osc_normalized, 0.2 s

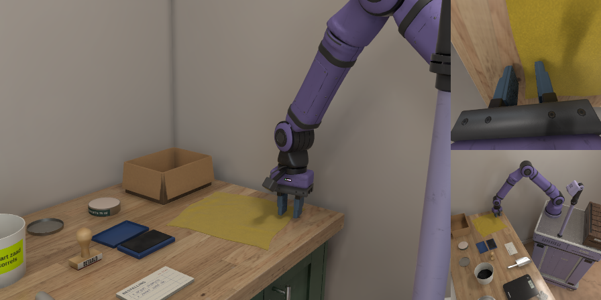R 772 205 25, 0 1 -100, 56 83 0, 28. Camera -335 513 500, 95 -13 -27, -13 -99 1

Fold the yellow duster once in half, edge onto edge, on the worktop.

[0.005, -0.007, -0.078, 0.000, 0.000, 0.000, 0.41]
